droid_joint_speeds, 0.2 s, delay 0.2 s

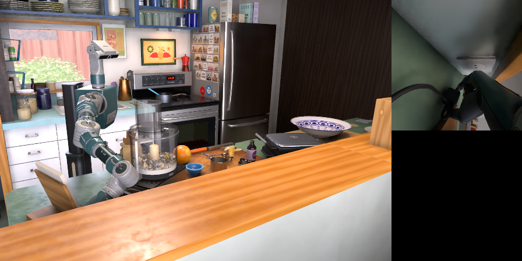R joints 71 69 -84 31 42 -79 41, 317 -812 31, -67 -8 -73, 12 -99 -1, 23, tips 15 19 125, 14 71 125, 6 44 64, -10 43 57, -22 41 52. Torso joints 714. Base. Camera 753 -1623 612, -10 96 -27, 99 10 1

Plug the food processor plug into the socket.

[0.00, 0.00, 0.00, 0.00, 0.00, 0.00, 0.00, 0.91, 0.000, 0.000, 0.000, 0.000, 0.000, 0.000, 0.000, 0.000, 0.000, 0.000, 0.000, 0.000, 0.000, 0.000, 0.000, 0.000, 0.000, 0.000, 0.00]
